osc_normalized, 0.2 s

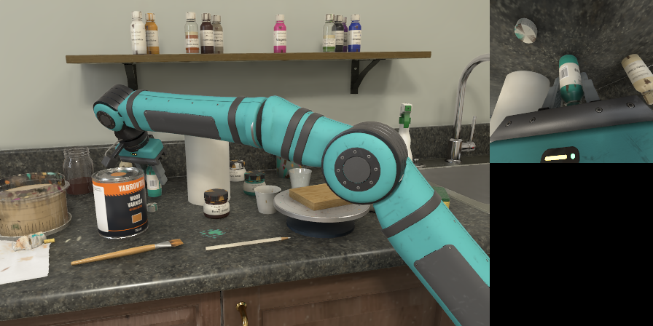R 847 526 57, 34 -36 -87, 72 70 -1, 34. Camera -156 655 337, 91 -34 -24, -36 -93 -2

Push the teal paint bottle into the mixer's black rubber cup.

[-0.123, -0.021, 0.208, 0.001, -0.004, 0.091, 1.00]
